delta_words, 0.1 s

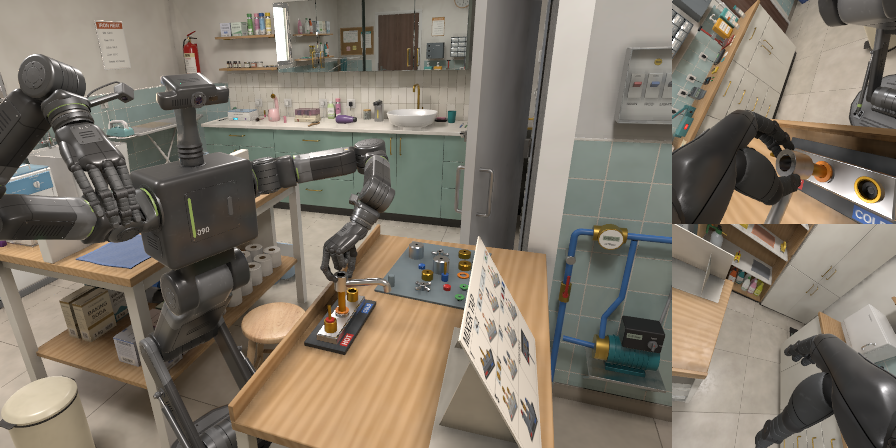R -366 238 698, 0 100 0, 72 0 -69, 96, tips 15 -12 123, 21 106 124, 4 106 125, -13 107 122, -28 104 102. L -10 553 1030, 3 99 -12, 92 2 38, 27, tips 15 -25 125, 25 -66 125, 6 -66 125, -10 -43 56, -22 -41 51. Base. Camera 703, -1 37 93, 100 4 0

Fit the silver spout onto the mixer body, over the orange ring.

R right 0 tipaway 0 L down 8 tipaway 0 close 15t503468489i497517494m500513495r500501500l501501501 B500500500
